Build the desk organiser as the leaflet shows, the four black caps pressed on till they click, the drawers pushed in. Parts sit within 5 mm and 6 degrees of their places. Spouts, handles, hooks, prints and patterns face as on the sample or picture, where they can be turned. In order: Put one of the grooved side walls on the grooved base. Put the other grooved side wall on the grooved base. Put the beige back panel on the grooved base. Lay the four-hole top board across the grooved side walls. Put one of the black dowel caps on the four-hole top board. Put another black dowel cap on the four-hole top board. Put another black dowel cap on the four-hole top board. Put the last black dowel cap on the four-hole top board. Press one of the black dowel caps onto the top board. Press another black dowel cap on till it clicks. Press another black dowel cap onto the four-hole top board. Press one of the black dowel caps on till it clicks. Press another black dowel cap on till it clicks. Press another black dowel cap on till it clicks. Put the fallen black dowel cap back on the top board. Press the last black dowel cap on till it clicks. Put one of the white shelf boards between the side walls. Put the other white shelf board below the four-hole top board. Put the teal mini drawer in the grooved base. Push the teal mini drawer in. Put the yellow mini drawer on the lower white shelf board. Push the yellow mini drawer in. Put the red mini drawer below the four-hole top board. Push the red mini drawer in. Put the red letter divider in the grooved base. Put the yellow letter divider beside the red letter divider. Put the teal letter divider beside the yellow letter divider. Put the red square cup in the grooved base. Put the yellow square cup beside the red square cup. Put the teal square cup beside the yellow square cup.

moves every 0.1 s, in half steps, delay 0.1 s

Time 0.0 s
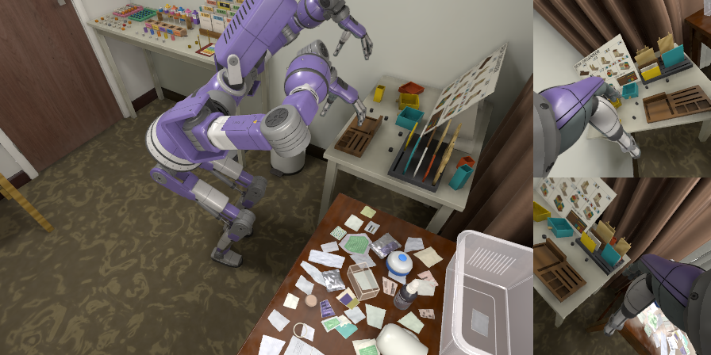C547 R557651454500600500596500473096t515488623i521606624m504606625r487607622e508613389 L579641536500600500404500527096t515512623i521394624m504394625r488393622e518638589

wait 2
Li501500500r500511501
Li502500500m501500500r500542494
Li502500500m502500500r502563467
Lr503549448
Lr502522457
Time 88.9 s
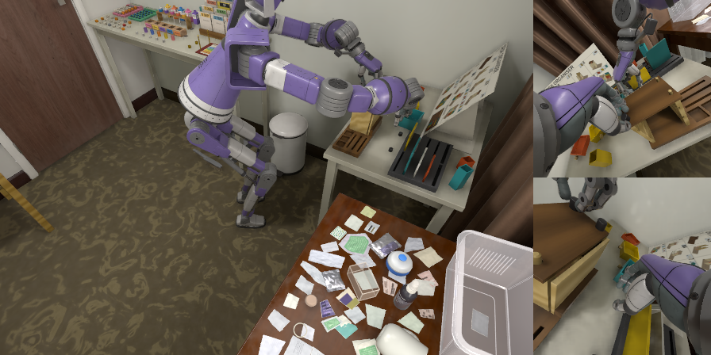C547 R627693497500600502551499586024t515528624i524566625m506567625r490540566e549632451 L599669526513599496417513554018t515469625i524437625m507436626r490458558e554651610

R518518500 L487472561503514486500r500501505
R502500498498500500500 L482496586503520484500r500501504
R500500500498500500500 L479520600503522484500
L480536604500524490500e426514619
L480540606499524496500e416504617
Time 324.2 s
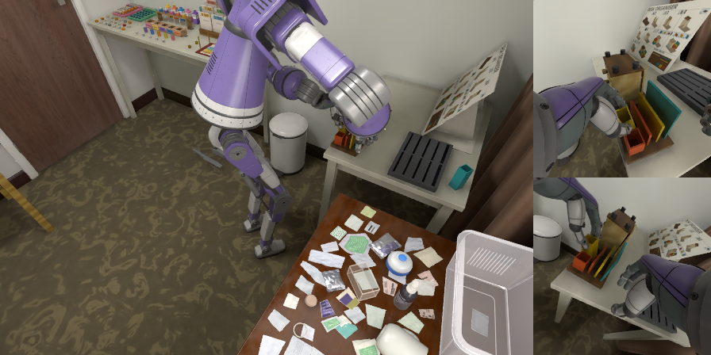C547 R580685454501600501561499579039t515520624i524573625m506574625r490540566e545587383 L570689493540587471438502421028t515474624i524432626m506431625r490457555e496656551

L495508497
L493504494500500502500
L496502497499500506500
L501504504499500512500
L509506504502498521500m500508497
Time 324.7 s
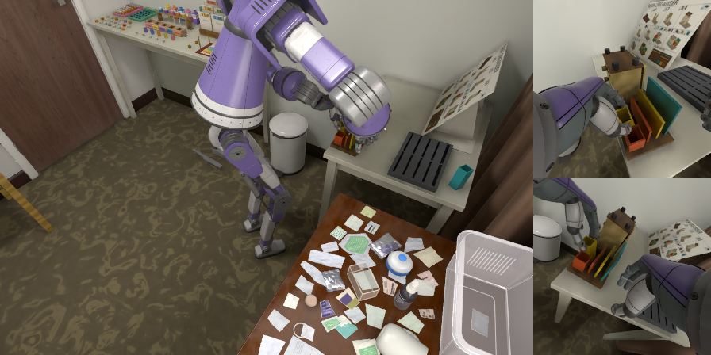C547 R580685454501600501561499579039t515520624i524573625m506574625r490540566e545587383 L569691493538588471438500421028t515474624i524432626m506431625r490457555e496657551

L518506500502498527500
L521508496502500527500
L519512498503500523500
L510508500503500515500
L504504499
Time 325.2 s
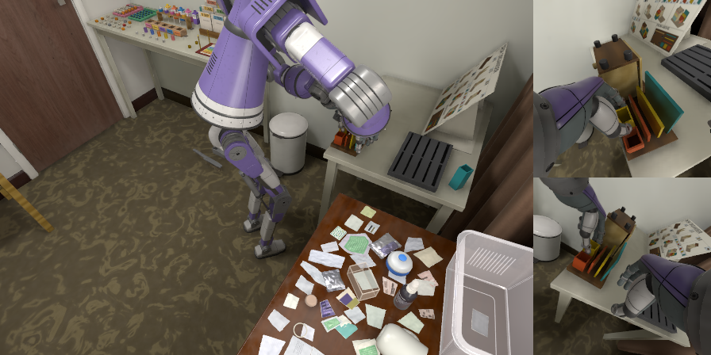C547 R580685454501600501561499579039t515520624i524573625m506574625r490540566e545587383 L573693493519594473440489421028t515474624i524432626m507431625r490457555e502655545

Le505498503
hold
hold
R544504503506514501500t500497500i500503500m500503500 Lt501490498i499507498m499505498
R589506506514526503500 Lt500497499i500502499m500502499
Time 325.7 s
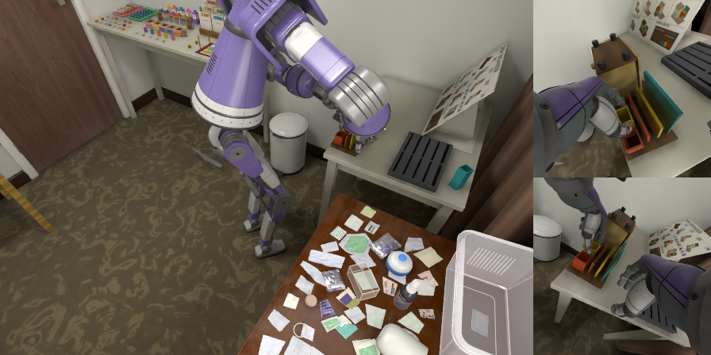C547 R580685454501600501561499579039t515520624i524573625m506574625r490540566e545587383 L573693493518595473440489421028t515474624i524432625m507431625r490457555e504655545

R605502504516532503500t500498500 Lt500501500i500499500m500499500
R603494495514534501500 Lt500501500i500499500m500499500
R592490489513536499500 Lt500501500i500498500m500498500
R587486486513538499500 Lt500502500i500497500m500497500
R575486481511538498500 Lt500504500i500496500m500496500
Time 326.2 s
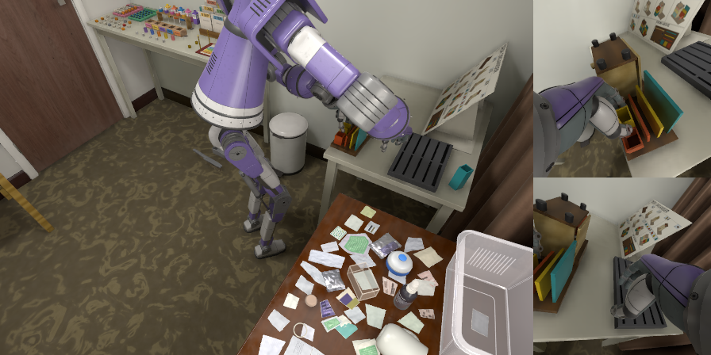C547 R606684454502599514583491555044t515517624i524576625m506577625r490540566e550593386 L573693493518595473440489421032t515477624i524430625m507429625r490457555e503655545

R570486480509536498500e512504509 L500494502r500501503
R562486478507536497500 L498462502m500499500r500502506
R557486479507538497500 L495430503498506500500r500503506
R550490478506538499500 L484420507496518497500r500501506e508498532
R547488479504538499500 L476426517495532495500r500500505e502498558
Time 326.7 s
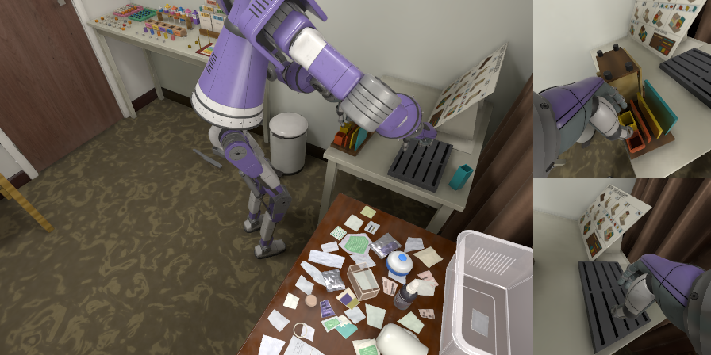C547 R624681449508598520596487523044t515517624i524576625m506577625r490540566e553595388 L572684493517594472437488423039t515480624i524426625m507426625r490460562e504654545

R543488480504536501500 L473436529495538495500e495494573
R543488480504536501500 L479440543495540495500e493488582
R541492478504538501500 L492454560496538497500e490480596
R539494478504538501500 L502470576498540498500e484470607
R537492479504538501500 L512484588500540498500e478460616
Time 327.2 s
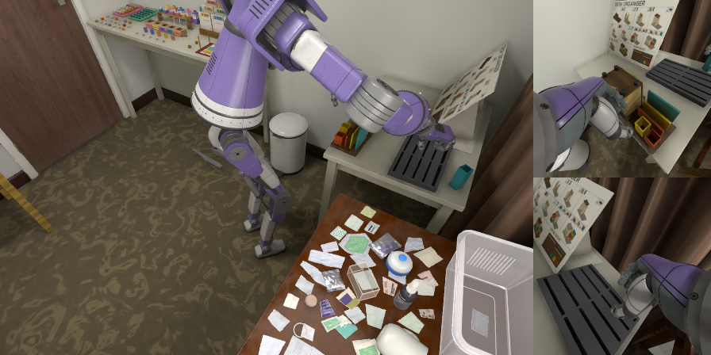C547 R634678444514597520599487493044t515517624i524576625m506577625r490540566e555598391 L567669502511593464417489446039t515480624i524426625m507426625r490459566e503652565

R535494479502538500500 L517498594502538498500e473452611
R535494479502538500500 L522510601507538497500e470444606
R533496478504536503500 L524516601511536496500e468440593
R531498478504536503500 L521522605513534495500e467442581
R533498478504538503500 L520524608518532492500e465444570
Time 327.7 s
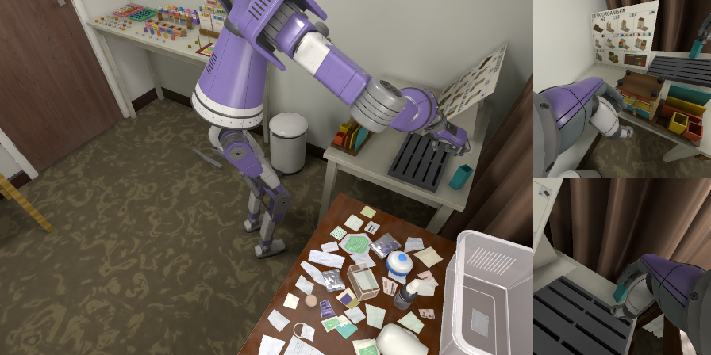C547 R644677438519597518591490459044t515517624i524576625m506577625r490540566e560601395 L571669527501594466403493478039t515480624i524426625m507426625r490459566e496638593

R531502478504538503500 L514528607523528488500e462450555
R531500480504536503500 L507528604526524485500e458454546
R531504478504538503500 L494530605526522481500
R529508479505538503500 L479526598525518479500
R529508479505538503500 L453520586523516478500
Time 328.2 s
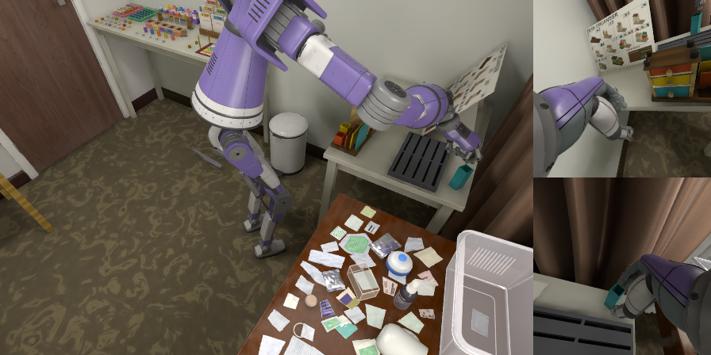C547 R653677431522596514569495428044t515517624i524576625m506577625r490540566e565606402 L574677558508599488400508505039t515480624i524426625m507426625r490459566e485625607

R527512479504536503500 L435512566518512483500
R525516481504536503500 L453504539510506490500
R524516483504534503500 L483502513505502497500
R517512489502522500500
hold
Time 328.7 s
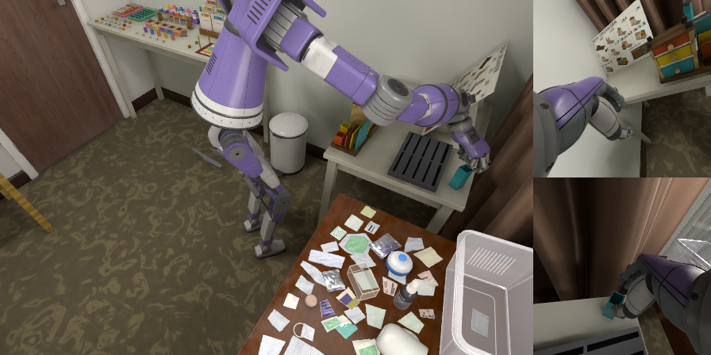C547 R660681426523597511543500410044t515517624i524576625m506577625r490540566e572611413 L564679571517598498403518514039t515480624i524426625m507426625r490459566e470616613

R500500500500502500500
L498500500
hold
hold
R498512502
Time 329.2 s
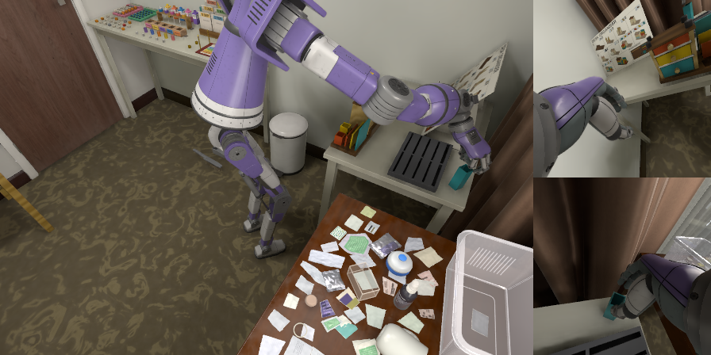C547 R660681426524597511541500409044t515517624i524576625m506577625r490540566e573612415 L564679571517598498402517514039t515480624i524426625m507426625r490459566e470617613

R495524503t500502500i500497500m500497500e503504507
R497534504t500505500i500498500m500498500
R500532500t500503500i500498500
R500528500t500505500i500495500m500495500
R500516500t500504500i500495500
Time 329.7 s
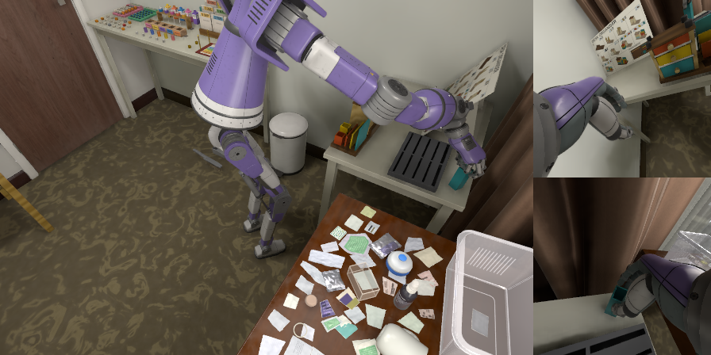C547 R660688427524597511541500409038t515521624i524574625m506574625r490540566e573614417 L564679571517599498402517514039t515480624i524426625m507426625r490459566e470617613

R500506500500498500500t500504500i500495500m500495500
Rt500504500i500495500m500495500
R500502500t500499500i500495500m500495500
R500500502t500503499i500499499m500499499
R500494502t500510498i499497499m500498499r500500498
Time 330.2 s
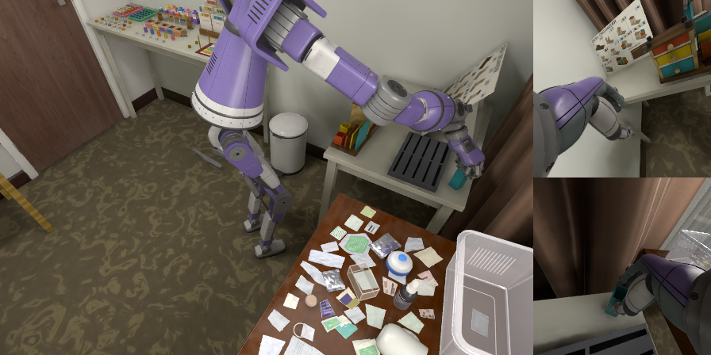C547 R660689427524597511542500409030t515523625i524567626m506567626r490540566e573615418 L564679571517598498402517514039t515480624i524426625m507426625r490459566e470617613

R500486500t501516496i499496498m500497498r500500497
R500472498t501515496i499494498m500494498r500500497
R500466498i499492499m500493498r500500497
R500476500t501513497i499492499r500500497
R500490502r500500497
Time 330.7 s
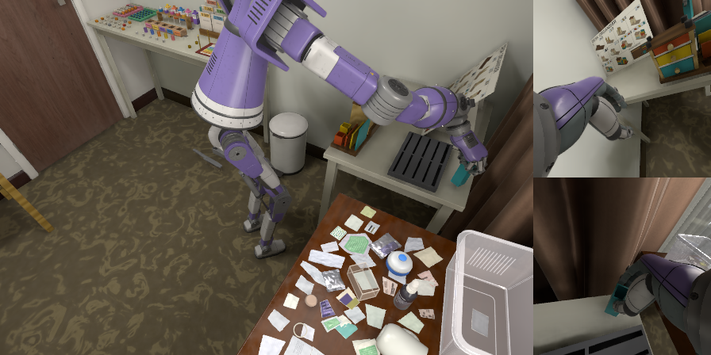C547 R660683427524597511542500409028t515526624i523568626m506569625r490540562e573613415 L564679571517598498402517514039t515480624i524426625m507426625r490459566e470617613

Rr500501497
hold
Rr500501497
hold
R497496504 L496498499
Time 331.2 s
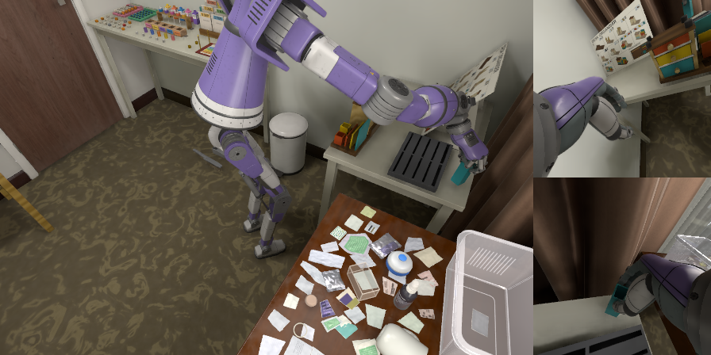C547 R660683427523597511542500409028t515526624i523568626m506568625r490542557e573612415 L564679571517598498402517514039t515480624i524426625m507426625r490459566e470617613

R487468524r500501499 L477492491
R471442549 L457490483
R450436565 L445498478
R435450568e494482480 L449508479
R428458573e497486487 L468510485
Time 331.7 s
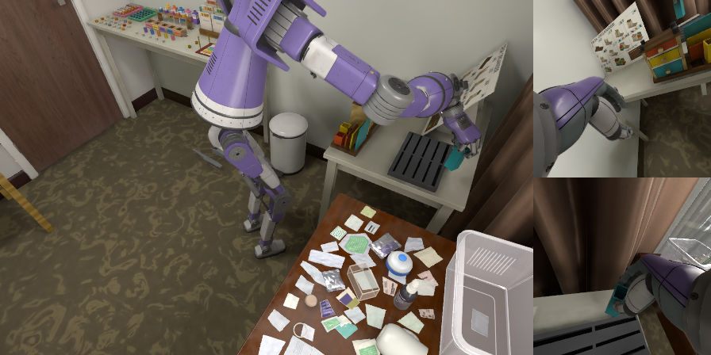C547 R654674435524596511542500409028t515526624i523568626m506568625r490543556e571609411 L557678568517598498402517514039t515480624i524426625m507426625r490459566e465614613

R427462575e501492496 L489504496
R429466577
R437470575
R461482549 L500500500
hold
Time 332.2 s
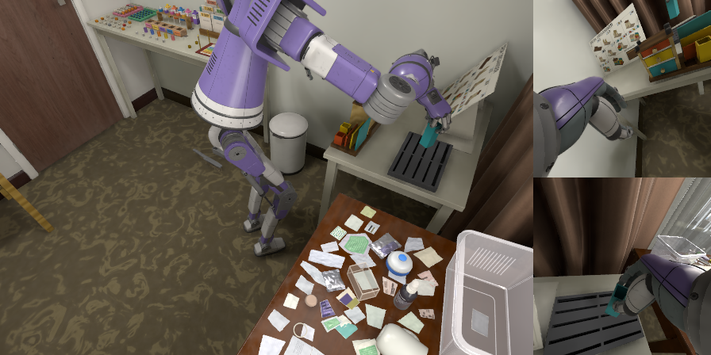C547 R636664454524596511542500409028t515526624i523568626m506568625r490543556e571608411 L553679566517598498402517514039t515480624i524426625m507426625r490459566e462614613

hold
hold
R500500502 B500501497
B499504488
B498509475
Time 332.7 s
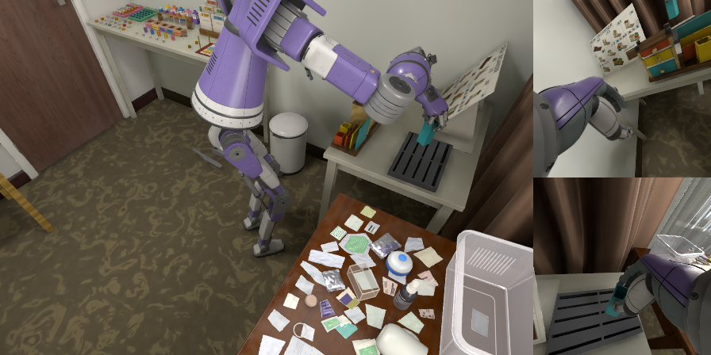C547 R634663456524597511541500409028t515526624i523568626m506568625r490543556e572609411 L553679566517599498403517514039t515480624i524426625m507426625r490459566e463614613

B498513461
B498517449
B497520439
B497523431
B497524425
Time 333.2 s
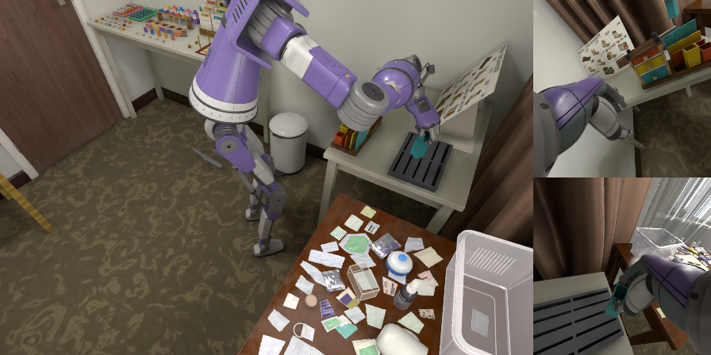C547 R621663438525597507525500403028t515526624i523568626m506568625r490543556e555609406 L560679560516599495406517531039t515480624i524426625m507426625r490459566e477614622

B497526422
B497526422
B497525425
B497523428
B497521434
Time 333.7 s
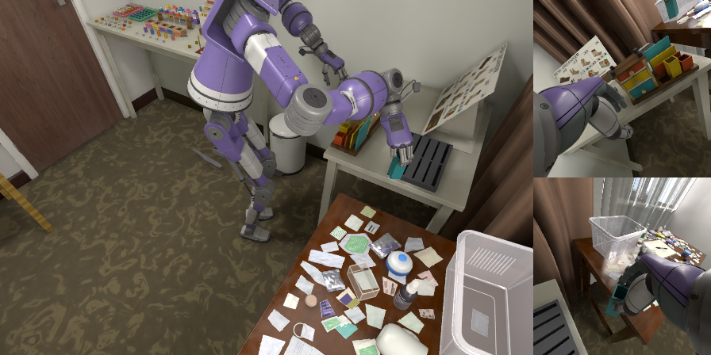C547 R595663415526597499497500400028t515526624i523568626m506568625r490543556e522609402 L570679549514599491419517555039t515480624i524426625m507426625r490459566e507614631

B497518444
B498515456
B498511467
B499506481
hold
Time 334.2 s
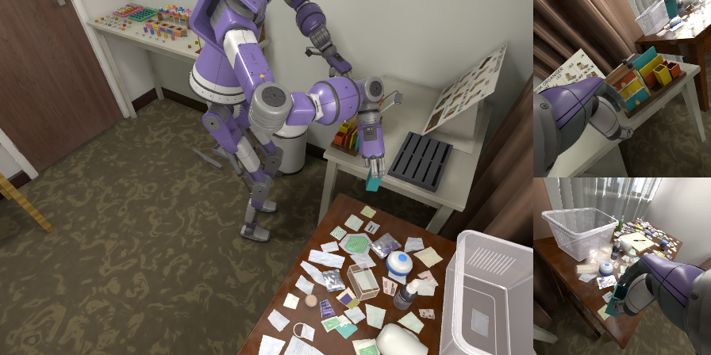C547 R576663406526597495481500402028t515526624i523568626m506568625r490543556e499609405 L574679542513599488429517568039t515480624i524426625m507426625r490459566e528614632

hold
Rt502513497
hold
hold
R494474527509488498500
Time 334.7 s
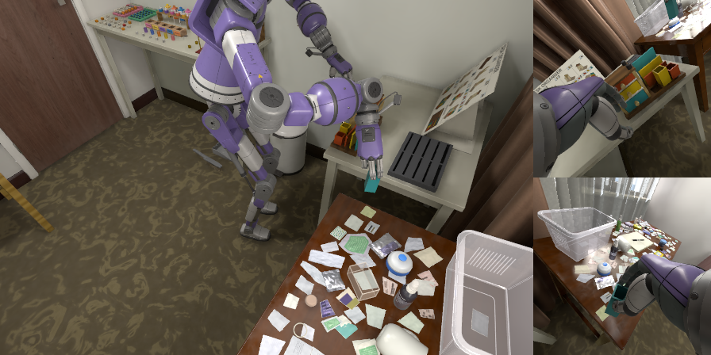C547 R575663405525597495480500402028t516526624i523568626m506568625r490543556e498609405 L574679541513599488430517569039t515480624i524426625m507426625r490459566e530614632

R488452557520476494500
R480456576522470492500
R476476587522468494500
R472496592521468496500
R470510596521468498500
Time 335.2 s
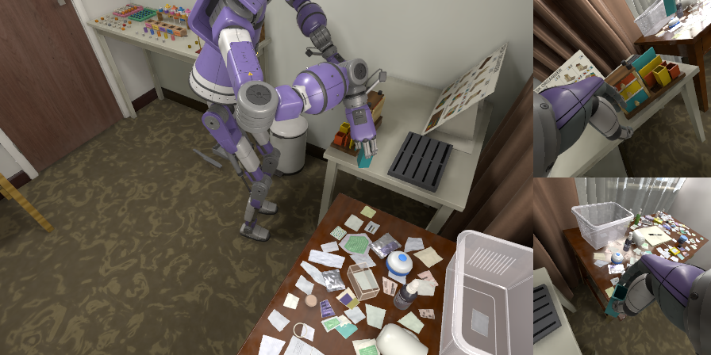C547 R571655422529594516503516401028t516526624i523568626m506568625r490543556e492605402 L574679541513598488430517569039t515480624i524426625m507426625r490459566e530614632

R469522600519466498500e486504499
R471526600515466497500e495510503
R475528599509468498500e508522510
R477530601504468499500e519534516
R477530601501470496500e526542524
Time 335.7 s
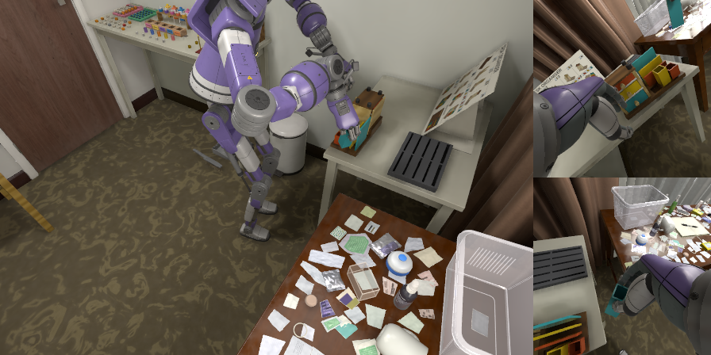C547 R563661450523591535532528409028t516526624i523568626m506568625r490543556e490608403 L574679541513599488430517569039t515480624i524426625m507426625r490459566e530614632

R479530602497472495500e532548531
R480530604493472492500e542554542
R482530607488472489500e550560553
R483530609484474488500e553566566
R487526610483476484500e555564579
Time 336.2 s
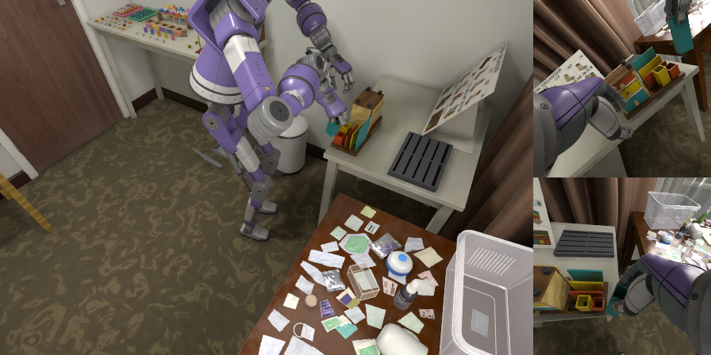C547 R558669477519592535556519419028t516526624i523568626m506568625r490543556e499622412 L574679541512599488430517569039t515480624i524426625m507426625r490459566e530614632

R492528609479476481500e553560587
R495530603478478479500e550554592
R505530601480480477500e546544593
R516534591481480475500e541532586
R536534554482482478500
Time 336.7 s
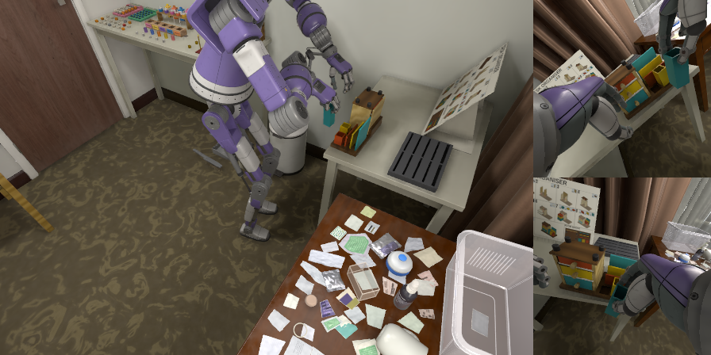C547 R557677505530593522572493431028t516526624i523568626m506568625r490543556e513637435 L574679541513599488430517569039t515480624i524426625m507426625r490459566e530614632

R552532515487488483500
R555520483494494491500
R549512469e507480477
R544506466e508478473
R539504469e505480478
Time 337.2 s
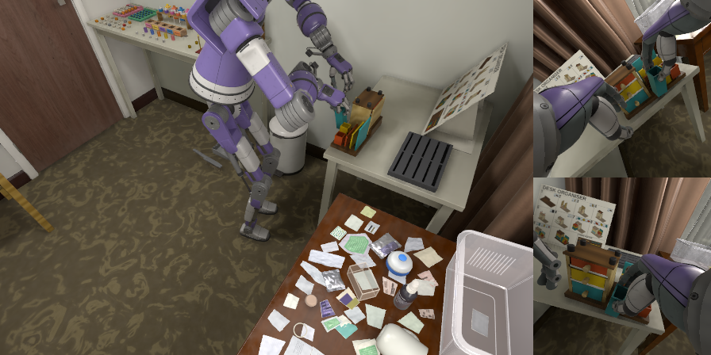C547 R570683505539591517576479438028t516526624i523568626m506568625r490543556e518636440 L574679541513598488430517569039t515480624i524426625m507426625r490459566e530614632

R527502479
R514500491
R505502497t500513497
hold
hold
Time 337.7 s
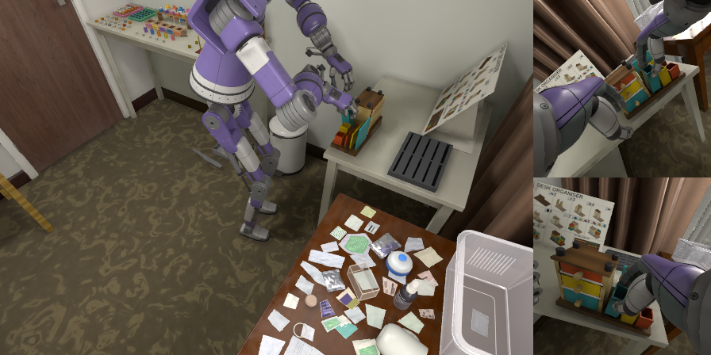C547 R575683502538591517576480438028t515526624i523568626m506568625r490543556e519634437 L574679541513599488430517569039t515480624i524426625m507426625r490459566e530614632

hold
R501500496500498500500
R501500494498498500500
hold
R500500498
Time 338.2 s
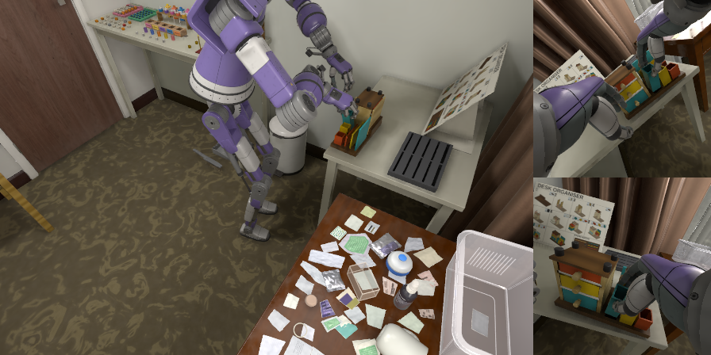C547 R575683501538591517576479439028t515525624i523568626m506568625r490543556e519633436 L574679541513598488430517569039t515480624i524426625m507426625r490459566e530614632

hold
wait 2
R500506500502500498500
R498512502
R494510499
R493504494
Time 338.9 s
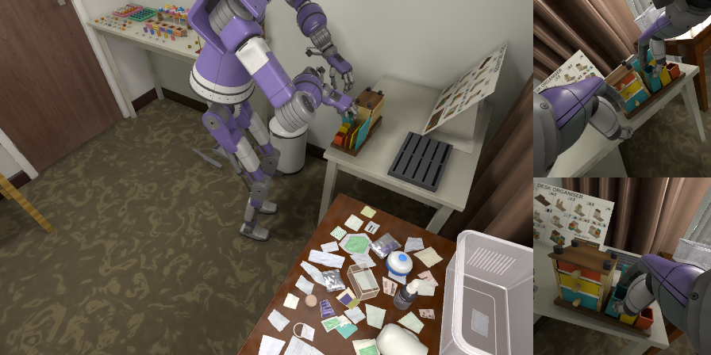C547 R575685501539590518576479439028t515525624i523568626m506568625r490543556e518634436 L574679541513599488430517569039t515480624i524426625m507426625r490459566e530614632

R496502497501500506500
R502504502499500512500
R514504503502498519500
R523506499505498526500e521480496
R526508495507498526500
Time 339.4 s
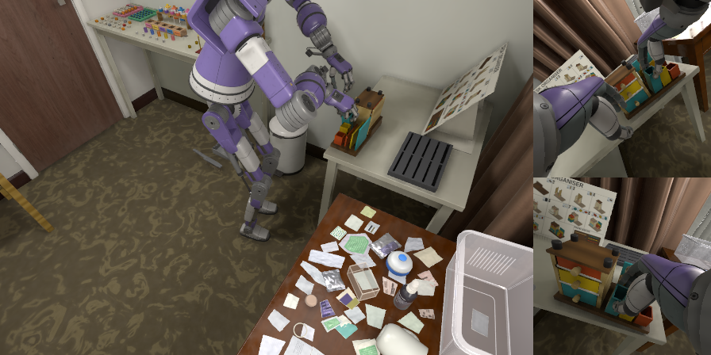C547 R575686501532593518578485439028t515525624i523568626m506568625r490543556e519633436 L574679541513598488430517569039t515480624i524426625m507426625r490459566e530614632

R521510496506500522500
R513508499503500513500
R504504499
hold
hold
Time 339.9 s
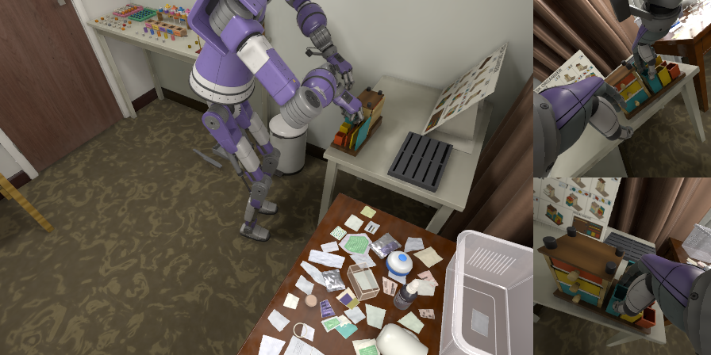C547 R579688500517596522580500439028t515525624i523568626m506568625r490543556e522630436 L574679541513598488430517569039t515480624i524426625m507426625r490459566e530614632

hold
R500502500t501507499i500496499m500496499
R500500500t501500500i500500501m500499500
Rt500499500i500501500m500501500
Rt500499500i500502500m500502500
Rt499498500i500502500m500503500
Rt500498500i500503500m500503500
Rt500496500i500504500m500503500
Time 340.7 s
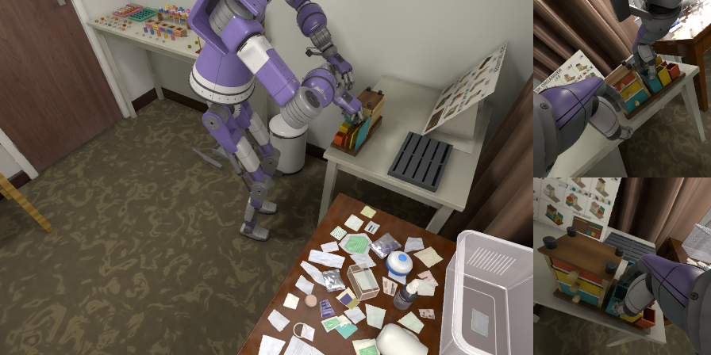C547 R579688500517596522580500439032t515523624i524570626m506570625r490543556e522630436 L574679541513599488430517569039t515480624i524426625m507426625r490459566e530614632

Rt500498500r500498505
Ri500502499r500497506
R500494500m500501500r500498506
R500468500r500500505
R498438498t500497500i500502500m500503500e512476484
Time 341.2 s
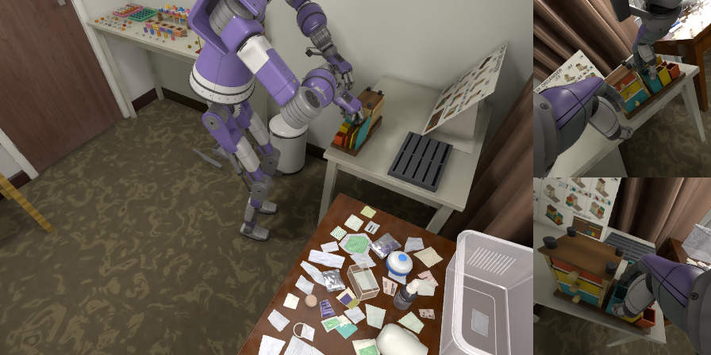C547 R579687500517596522580500439039t515520624i524574625m506573625r490540562e522630436 L574679541513598488430517569039t515480624i524426625m507426625r490459566e530614632

R485422485502500500500t500492500i500508500m500508500r500500503e505468468
R474422468t500488500i500511500m500511500e491466453
R469426453t500491500e481464445
R472438449e476464448
R485462466498498500500
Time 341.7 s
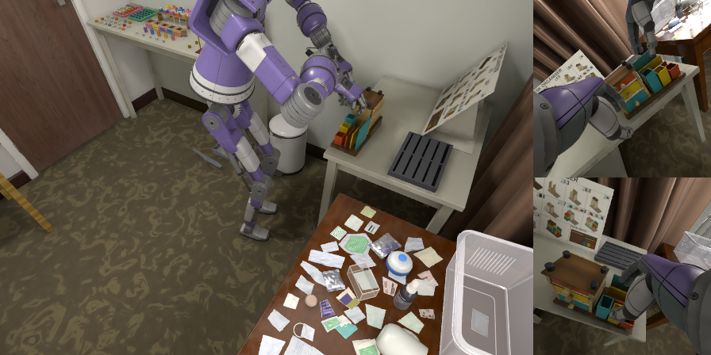C547 R575669494517596523579500439060t515510624i524584625m507584625r490540566e521622427 L574679541513598488430517569039t515480624i524426625m507426625r490459566e530614632

R495486487
R500500498500500500500
hold
R500500500
hold
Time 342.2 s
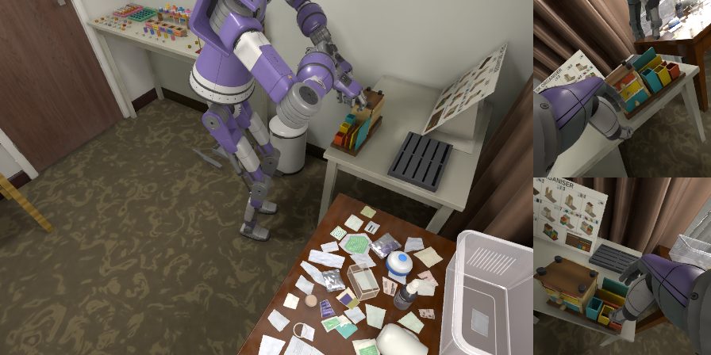C547 R572664490517596523580500440062t515508624i524585625m507585625r490540566e519619422 L574679541513599488430517569039t515480624i524426625m507426625r490459566e530614632

hold
hold
hold
hold
hold
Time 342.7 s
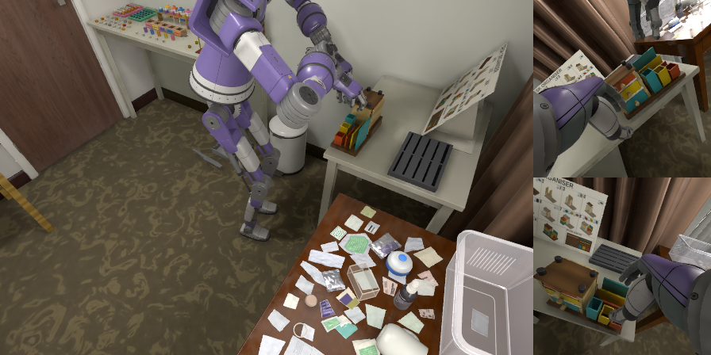C547 R572664490517596523580500440062t515508624i524585625m507585625r490540566e519619422 L574679541513598488430517569039t515480624i524426625m507426625r490459566e530614632

hold
hold
hold
hold
hold
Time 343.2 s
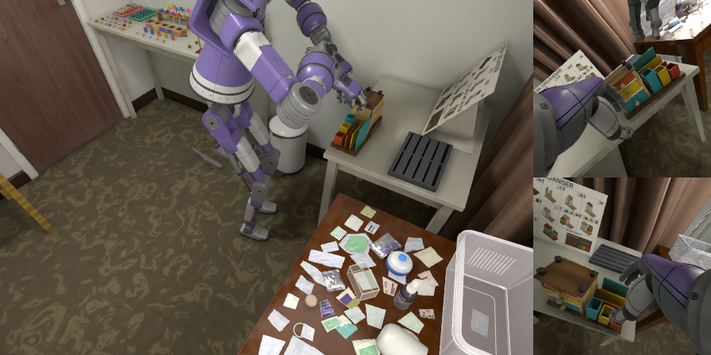C547 R572664490517596523580500440062t515508624i524585625m507585625r490540566e519619422 L574679541513598488430517569039t515480624i524426625m507426625r490459566e530614632

done
